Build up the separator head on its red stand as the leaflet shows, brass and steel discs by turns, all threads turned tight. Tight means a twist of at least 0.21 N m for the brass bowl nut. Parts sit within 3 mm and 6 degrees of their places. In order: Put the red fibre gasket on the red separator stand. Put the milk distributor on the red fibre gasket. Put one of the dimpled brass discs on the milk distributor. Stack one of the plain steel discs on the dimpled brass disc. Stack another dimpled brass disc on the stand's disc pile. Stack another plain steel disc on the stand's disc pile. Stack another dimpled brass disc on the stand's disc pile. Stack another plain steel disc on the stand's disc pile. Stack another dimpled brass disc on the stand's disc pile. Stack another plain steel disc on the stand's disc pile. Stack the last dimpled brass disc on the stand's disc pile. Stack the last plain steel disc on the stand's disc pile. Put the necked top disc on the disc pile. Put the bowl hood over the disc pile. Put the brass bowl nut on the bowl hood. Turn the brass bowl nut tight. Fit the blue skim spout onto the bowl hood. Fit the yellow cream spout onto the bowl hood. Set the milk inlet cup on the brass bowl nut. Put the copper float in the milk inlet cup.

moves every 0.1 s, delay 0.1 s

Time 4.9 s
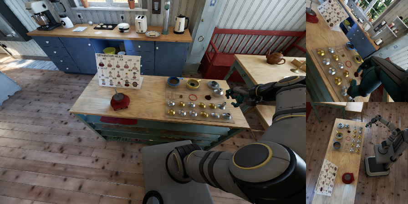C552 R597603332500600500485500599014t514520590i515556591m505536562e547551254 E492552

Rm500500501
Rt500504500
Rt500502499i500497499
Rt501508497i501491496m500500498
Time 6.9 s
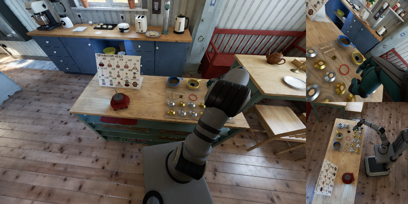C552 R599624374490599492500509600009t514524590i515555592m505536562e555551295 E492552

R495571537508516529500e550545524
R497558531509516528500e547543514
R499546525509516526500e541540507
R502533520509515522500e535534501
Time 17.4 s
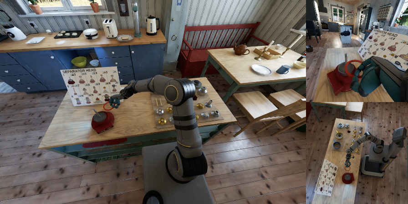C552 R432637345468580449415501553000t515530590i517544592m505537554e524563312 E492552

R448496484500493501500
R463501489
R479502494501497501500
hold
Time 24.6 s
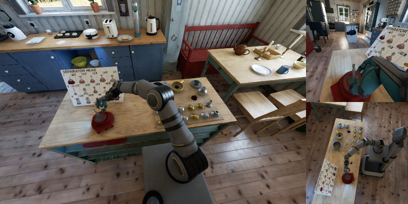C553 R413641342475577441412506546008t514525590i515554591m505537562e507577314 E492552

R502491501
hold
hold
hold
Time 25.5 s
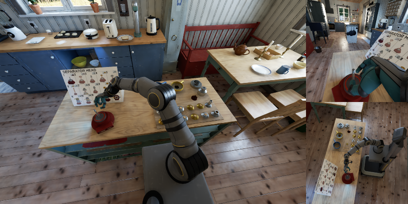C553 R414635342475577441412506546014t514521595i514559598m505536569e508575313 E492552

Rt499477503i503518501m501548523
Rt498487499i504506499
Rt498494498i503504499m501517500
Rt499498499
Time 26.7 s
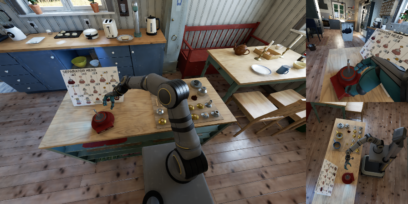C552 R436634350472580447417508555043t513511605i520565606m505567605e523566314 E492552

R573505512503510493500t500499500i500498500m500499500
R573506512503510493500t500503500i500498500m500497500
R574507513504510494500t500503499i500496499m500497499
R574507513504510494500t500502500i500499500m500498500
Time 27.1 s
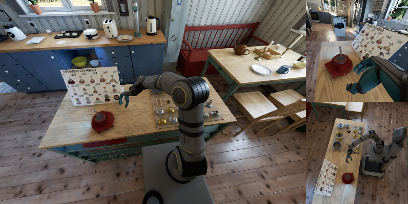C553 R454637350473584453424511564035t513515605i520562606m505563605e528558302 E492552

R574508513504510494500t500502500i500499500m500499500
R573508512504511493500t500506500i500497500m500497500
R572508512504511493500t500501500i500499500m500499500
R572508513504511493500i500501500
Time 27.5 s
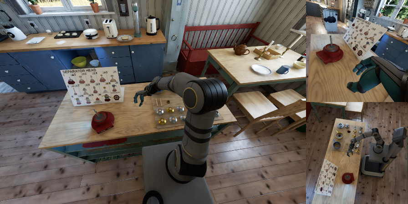C553 R477639354473588461433512573028t513519605i520559605m505561605e534553296 E492552

R572508513503510494500
R573509513503510494500
R573509513504510494500
R572509512504510493500
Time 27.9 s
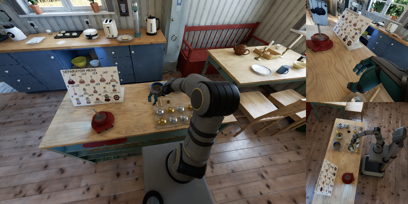C553 R501642359475591467443513581031t513518605i520561605m505561605e538552291 E492552

R572509512504510493500
R572509512504510493500
R572509513504511494500
R572509513504511494500
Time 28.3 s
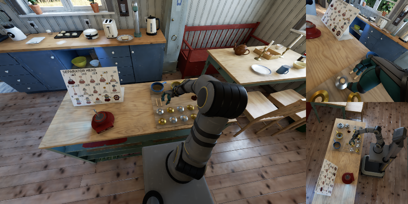C553 R524645363478594475453513588031t513517605i520561605m505561605e542552291 E492552

R571509513504511494500
R571510512504511493500
R572510512504511493500
R572510512504510493500
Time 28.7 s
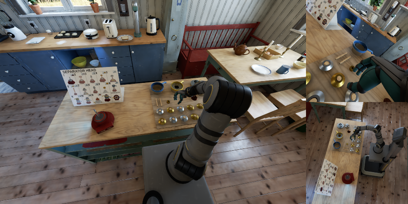C553 R547648367481596481465511593031t513517605i520561605m505561605e547553293 E492552

R572510513504510494500
R572510513504511494500
R571510513504511494500
R571510513504511493500
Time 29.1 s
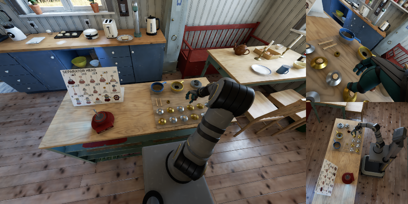C553 R570652372486598487477509597031t513517605i520561605m505561605e554557297 E492552

R571510513505510493500
R571510512505511493500
R571510512505511494500
R571510512504511494500
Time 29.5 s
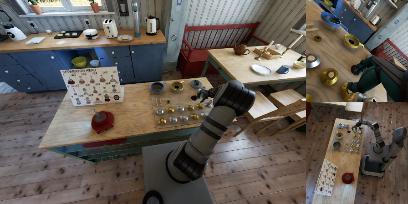C553 R593655376492599494489506599031t513517605i520561605m505561605e562564301 E492552

R570510513504511494500e523531514
R564509512504510494500e521530513
R553508510504508494500e517527511
R535505507
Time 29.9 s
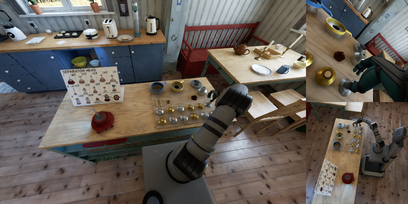C552 R617654380497600498501502600031t513517605i520561605m505561605e571569305 E492552

hold
R506500502501501499500
hold
hold
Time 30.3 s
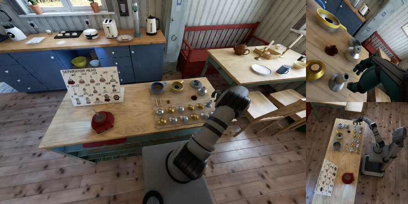C552 R623655381500600500504500600031t513517605i520561605m505561605e574574307 E492552

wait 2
R499500500
hold
R498500499
hold
R499500500
hold
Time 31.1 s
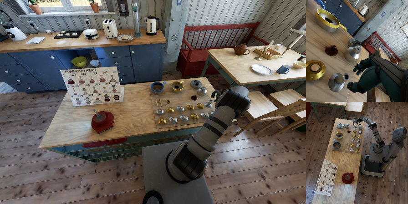C552 R623655381500600500505500600031t513517605i520561605m505561605e574574306 E492552

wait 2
R495507500
R492514500
R491521500499501500500
R493522501
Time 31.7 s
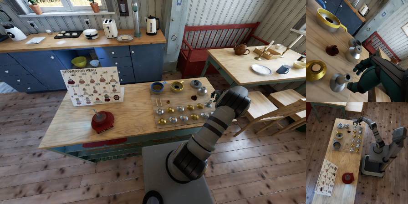C552 R622657381500600500505500600031t513517605i520561605m505561605e574574307 E492552

R496517501
hold
hold
hold
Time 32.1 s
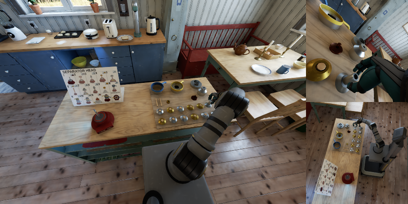C552 R620663381500600499505501600031t513517605i520561605m505561605e575576307 E492552

hold
Rt500505500i500495500m500495500
hold
Rt500505500i500495500m500495500
Rt500505500i500495500m500495500
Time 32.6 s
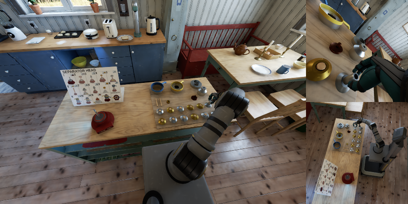C552 R621663381500600500505500600023t513521605i520557605m505557605e575576308 E492552

Rt500504500i500495500m501495500
Rt500504500i500494500m501495500
Rt500499500i500499500m500495500
Rt501508498i499496499m499497499
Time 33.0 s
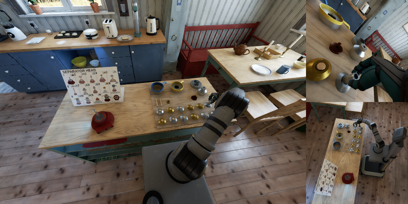C552 R621663381500600500505500600016t513524605i520552606m506552606e575576308 E492552

Rt501516495i499493497m499495497
Rt502523492i498490496m500493496
Rt502521492
Ri498489496m500492496
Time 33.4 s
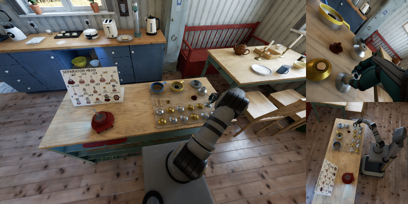C552 R621663381500600500505500600013t512526604i520552605m505551605e575576308 E492552

Rm499491496
Rt502519493
hold
hold
R497491500500499500500
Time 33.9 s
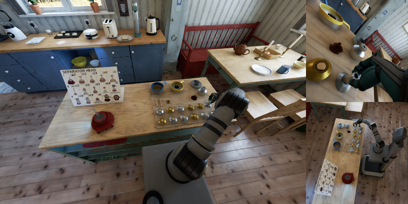C552 R621663381500600500505500600013t512526604i520552605m505551605e575576308 E492552

R493481500500498500500
R481472500500496500500
R468467501500495500500
R452467501500493500500
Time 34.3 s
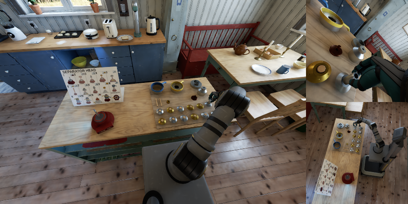C552 R619659381500600500504500600013t512526604i520552605m505551605e573573307 E492552

R441469501500492500500
R434472500500491500500
R431475499500491500500
R430478499499491500500
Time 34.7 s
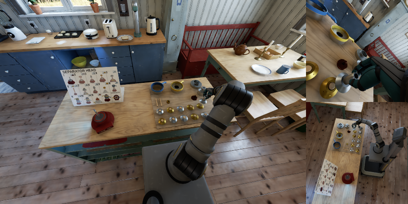C552 R602649381501600500496500600013t512526604i520552605m505551605e564562302 E492552

R429480498499491501500
R429482497499491501500
R429483496500491501500
R429484496500491500500
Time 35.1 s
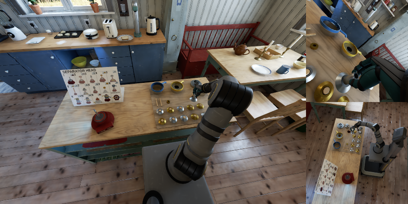C552 R579642381500600500486500599013t512526604i520552605m505551605e554553297 E492552

R429485495500491500500
R428485495499492500500
R428486493499492501500
R428487493500492501500
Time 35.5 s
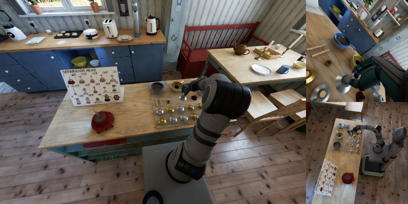C552 R556637379501600500476500597013t512526604i520552605m505551605e546548291 E492552

R428488492500491501500
R429488491500491500500
R429488490500491500500
R429488489500491500500
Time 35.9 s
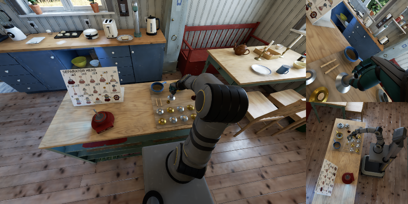C552 R533633376500600500467500594013t512526604i520552605m505551605e539546286 E492552

R428489489500491501500
R428490488499491501500
R429490488500491501500
R429490487500491500500
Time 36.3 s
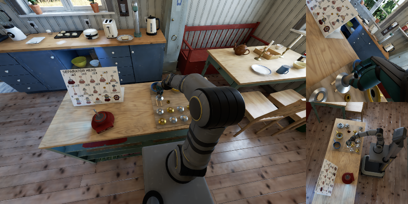C552 R510630373500600500458500591013t512526604i520552605m505551605e535545283 E492552

R429490486500491500500
R429491485500492500500
R429491484500492501500
R429492483500492501500
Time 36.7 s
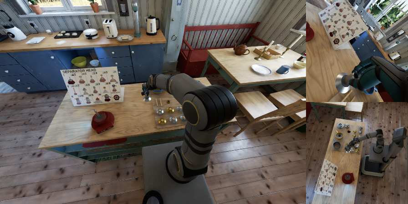C552 R490627369501600500450500587013t512526604i520552605m505551605e531545283 E492552

R430492483500491501500
R430493482500491500500
R430493481500491500500
R430493480500491500500
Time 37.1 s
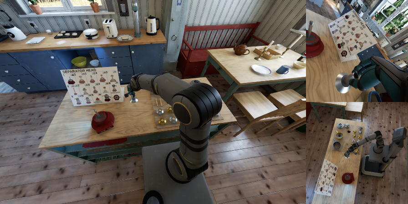C552 R464624362500600500441500581013t512526604i520552605m505551605e525546285 E492552

R431494479500492501500
R431494479500492501500
R431495478500491501500
R431495477500491501500
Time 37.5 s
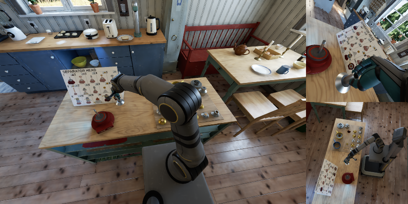C552 R441622355501600500434501575013t512526604i520552605m505551605e516550289 E492552

R432497477500491501500
R434498476500492501500
R438500477500492500500
R449502480500493501500
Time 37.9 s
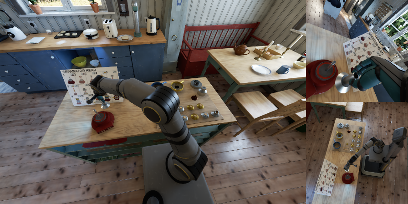C552 R419621348501600499427501568013t512526604i520552605m505551605e505557292 E492552

R462504485501495501500
R478504492501497501500
R490502496
hold
